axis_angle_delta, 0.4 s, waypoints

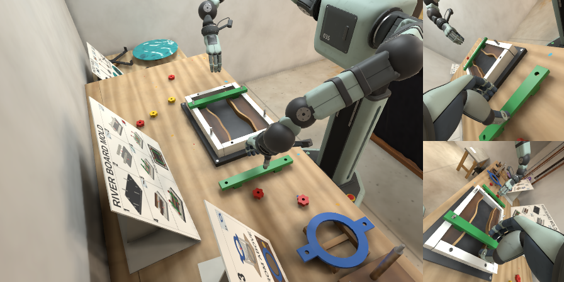R 511 -181 168, 1 1 -100, 26 96 1, 33, tips 13 16 105, 17 62 105, 3 62 105, -10 63 103. L 558 249 83, -1 0 -100, 6 100 0, 46, tips 13 -10 105, 18 -69 106, 4 -69 106, -11 -69 102. Base. Camera 856 707 681, -23 -69 -69, -92 38 -7

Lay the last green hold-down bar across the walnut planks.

right position: -0.7 -1.6 0.5; rotation: 0.01 0.02 -1.00 6.1; thumb: 0.0 -0.1 0.0; index: 0.0 0.0 0.0; middle: 0.0 0.0 0.0; ring: 0.0 0.0 0.0
left position: 0.6 0.0 -1.6; rotation: 0.28 -0.31 -0.91 1.1; gripper: 4.6; thumb: 0.0 0.0 0.0; index: 0.0 0.0 0.0; middle: 0.0 0.0 0.0; ring: 0.0 0.0 0.0
base: 0.0 0.0 0.0
